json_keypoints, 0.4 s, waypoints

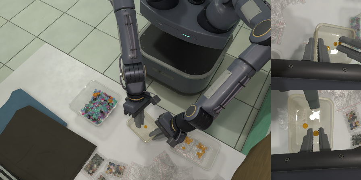R 652 110 101, 32 32 -89, 95 -8 32, 11. L 662 180 90, 32 -50 -80, -17 -86 48, 7. Camera 961 305 968, -42 -29 -86, -55 83 -1
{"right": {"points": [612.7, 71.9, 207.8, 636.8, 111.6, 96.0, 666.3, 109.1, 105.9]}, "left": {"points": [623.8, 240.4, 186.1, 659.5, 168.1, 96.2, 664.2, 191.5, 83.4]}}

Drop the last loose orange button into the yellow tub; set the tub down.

{"right": {"points": [614.1, 71.9, 209.3, 628.2, 112.0, 94.2, 676.1, 108.0, 109.8]}, "left": {"points": [623.0, 240.4, 185.4, 660.0, 169.7, 94.9, 664.2, 191.4, 83.1]}}
